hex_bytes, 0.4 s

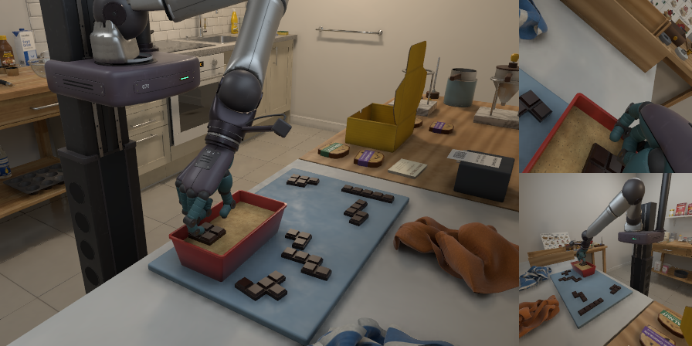R -76 374 619, 2 100 2, -54 3 -84, 32, tips 16 14 108, 16 79 109, 6 44 74, -10 40 65, -21 39 59. Base. Camera 450, 0 40 92, 100 -1 0

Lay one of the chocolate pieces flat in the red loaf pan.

7FF7F77367BD803800AB0800800800800800800800800800800800800800800800800800800
